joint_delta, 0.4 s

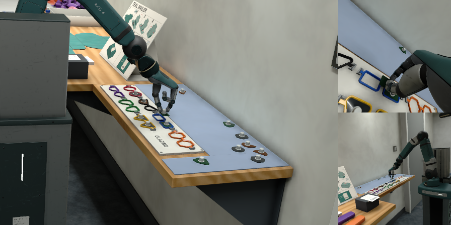R joints 97 7 128 7 0, 17 -474 52, -1 -3 -100, -12 -99 3, 1, tips 15 36 124, 16 60 125, 6 44 64. Torso joints 485. Base. Camera -1612 192 653, 87 -37 -33, -35 -93 11

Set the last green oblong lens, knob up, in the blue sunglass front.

R503500499500499499t501506498i501494498m500500500 B539500500
